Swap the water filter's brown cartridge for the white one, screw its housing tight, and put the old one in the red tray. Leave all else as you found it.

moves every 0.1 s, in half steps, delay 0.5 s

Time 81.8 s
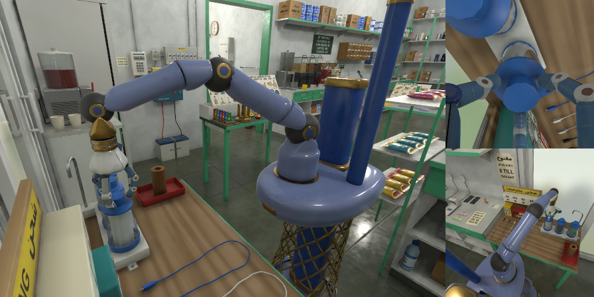C521 R424589386500600500598500481053t500465646i530517647m470517647e495509420

R500500500500512500500t500503498i494497497m506496497
R500502500500540500500t500513493i482489490m519489489
R500502500500568500500t500523488i470483481m529482480
R500498500500590500500t500525487i468482479m531481479
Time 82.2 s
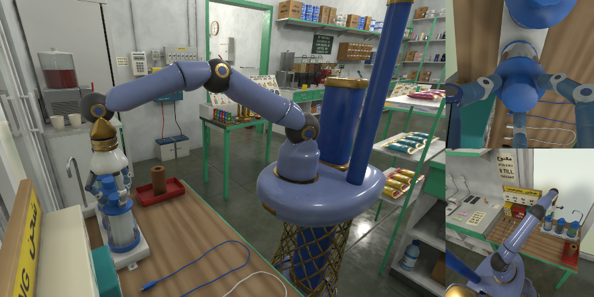C521 R424589386500600500595500531043t500470647i526515647m475515647e495510422

R500498500500604500500t500524488i468483480m530481480
R500498500500610500500
R500498500502608500500
R500498500502610500500
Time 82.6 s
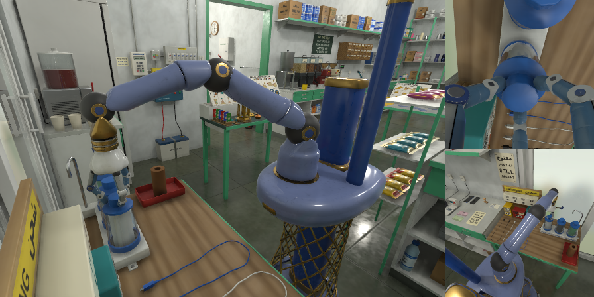C521 R424589386500600500599500512038t500473646i524513646m478514646e495509421

R500498500500610500500
R500498500500610500500
R500498500500610500500
R500498500502610500500
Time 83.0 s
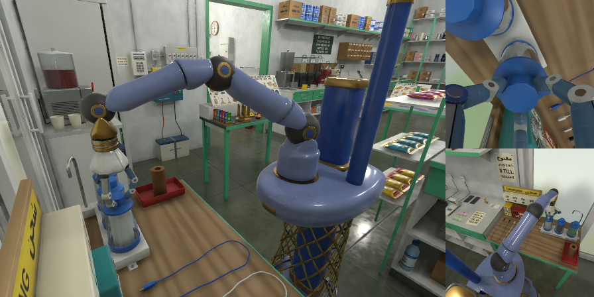C521 R424589386500600500579500439037t500474646i523513646m478514646e497508417

R500498500502610500500
R500498500500610500500
R500498500500608500500i468484480m529480480
R500498500502608500500
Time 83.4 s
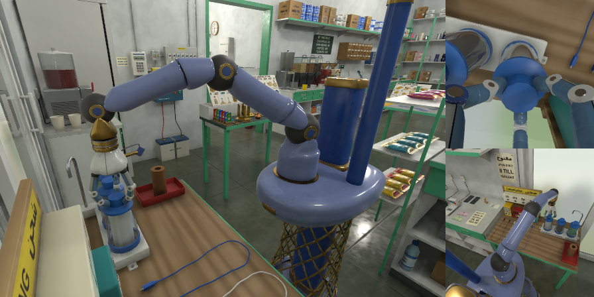C521 R424589386500600500509500400037t500474646i524513646m478514646e498507413

R500498500502608500500
R500498500500610500500
R500498500500610500500
R500498500502610500500
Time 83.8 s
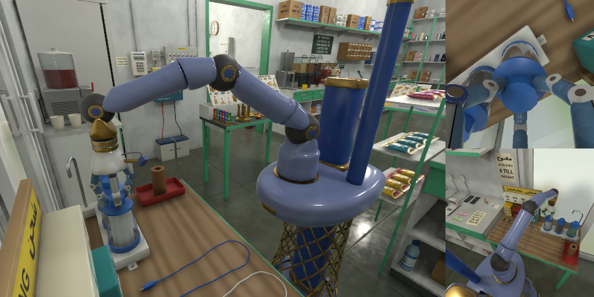C521 R424589386500600500432500426037t500473646i524513646m478514646e499507409

R500498500502610500500
R500498500502610500500
R500498500500610500500
R500498500500608502500
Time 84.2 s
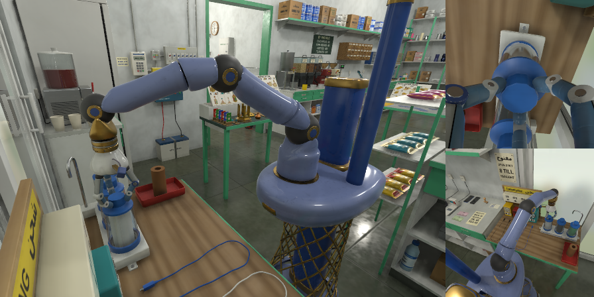C521 R424589386500600500400500500037t500473646i523513646m477513646e500508405

R500498500502608500500i470484481
R500498500502610500500
R500498500502608500500
R500498500502610500500
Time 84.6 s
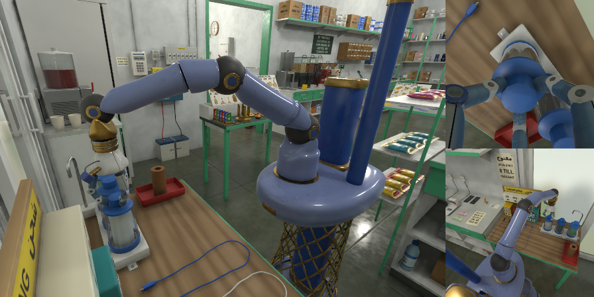C521 R424590386500600500433500574037t500473646i523513646m477513646e502509401

R500498500502608500500e505512477
R500498500502592500500
R500496500500574500500
R500496500500560502500
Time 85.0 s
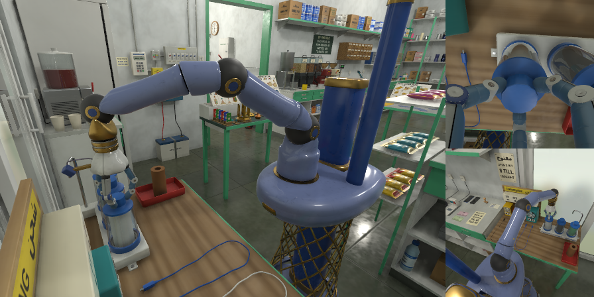C521 R424590386500600500508500600037t500473646i522513646m477513646e503510397

R500496500502550500500
R498496502502542500500
R498498502500536500500i467486481m526478481
R500496502500532500500
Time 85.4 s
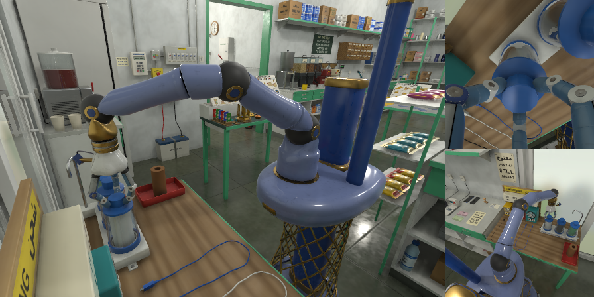C521 R424590386500600500573500568037t500474646i523513646m478514646e504512394

R499496504500530500500i466487481m525476481
R499496504500528500500
R499496504500524500500i465489480m524474481
R497496504500516500500i463491480m522473481
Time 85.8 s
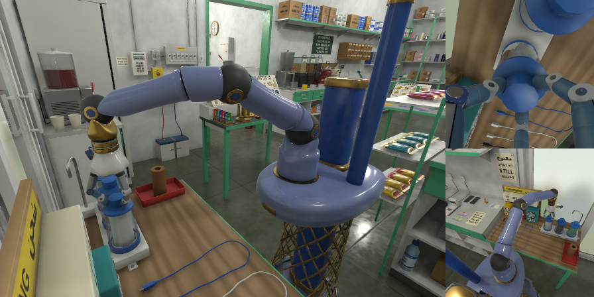C521 R424590385500600500592500538037t500474645i525511646m480516646e504513392

R499496506
Ri461493480m520472482
hold
R500500502500500500500t501523489i460494480m519471482
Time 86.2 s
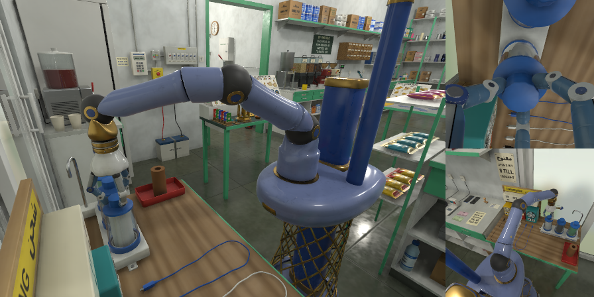C521 R424590385500600500598500519037t500474645i527509646m482517646e504513391

hold
R500498502t501523489i460495480m519470482
hold
R500500500500500500500t501523488i459496479m519469481
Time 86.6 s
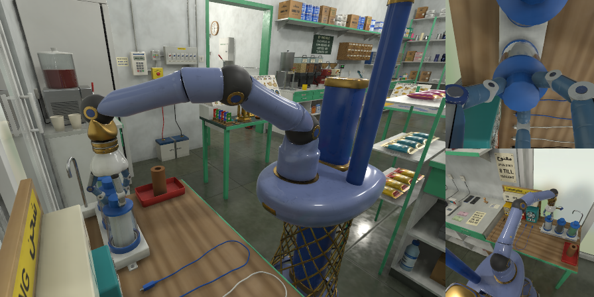C521 R424590385500600500599500516037t500474645i528509646m482517645e504513391

hold
hold
Rt501523489i459497479m519469481
Rt501522489i460495479m519470481
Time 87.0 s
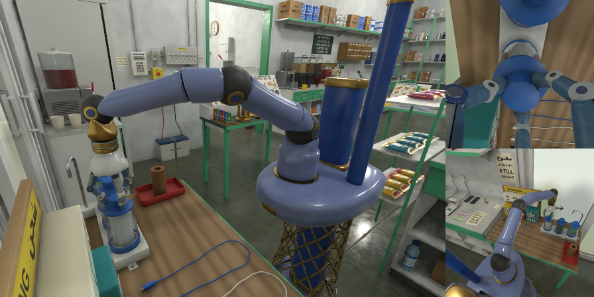C521 R424590385500600500598500518037t500474645i527509646m482516646e504514391

R500498502t501511496i479497493m511485493
R499498504500506500500t500499500i500500501m501500500
R499496506i501500500m500501500
R499498506500502500500t500499500i501501500m499500500
Rt500499499i501502499m499500499
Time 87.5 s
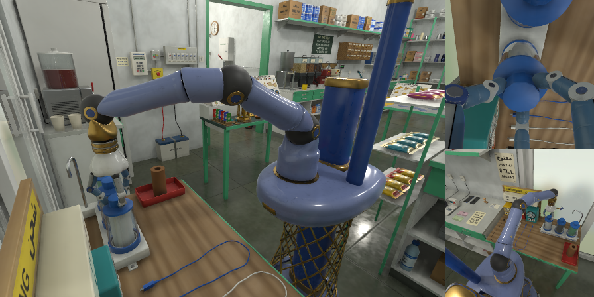C521 R424590385500600500598500520037t500474645i527510646m481515646e504514391

R500498502500500500500t500501500i500501500m502498499
R500486500t500495500i504504500m495502499
R500470500t500492501i504505501m491503500
R502448500499496504500t500492501i504506501m489502500
R506430503497490508500t500490500i507507500m489503500
